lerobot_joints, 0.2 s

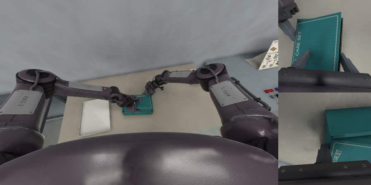R joints 75 18 -130 55 -17 36 -123, 547 -67 72, -8 57 -82, -100 -4 6, 0. L joints 77 27 -123 100 -24 -18 58, 420 -9 107, 20 -43 -88, -98 1 -22, 82. Torso joints 935. Base. Camera 126 -4 790, 52 -3 -85, -5 -100 0
{"right_j1.pos": 75.1, "right_j2.pos": 18.4, "right_j3.pos": -130.4, "right_j4.pos": 55.4, "right_j5.pos": -17.4, "right_j6.pos": 35.9, "right_j7.pos": -123.5, "right_grip.pos": 0, "left_j1.pos": 77.0, "left_j2.pos": 27.4, "left_j3.pos": -122.6, "left_j4.pos": 100.4, "left_j5.pos": -23.9, "left_j6.pos": -18.5, "left_j7.pos": 57.8, "left_grip.pos": 74, "t1.pos": 934.7, "forward.pos": 0.0, "left.pos": 0.0, "turn_left.pos": 0.0}

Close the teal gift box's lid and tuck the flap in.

{"right_j1.pos": 74.7, "right_j2.pos": 18.3, "right_j3.pos": -130.4, "right_j4.pos": 55.2, "right_j5.pos": -17.3, "right_j6.pos": 36.2, "right_j7.pos": -123.4, "right_grip.pos": 0, "left_j1.pos": 77.1, "left_j2.pos": 27.2, "left_j3.pos": -123.8, "left_j4.pos": 101.0, "left_j5.pos": -23.2, "left_j6.pos": -18.7, "left_j7.pos": 58.4, "left_grip.pos": 100, "t1.pos": 934.6, "forward.pos": 0.0, "left.pos": 0.1, "turn_left.pos": 0.0}
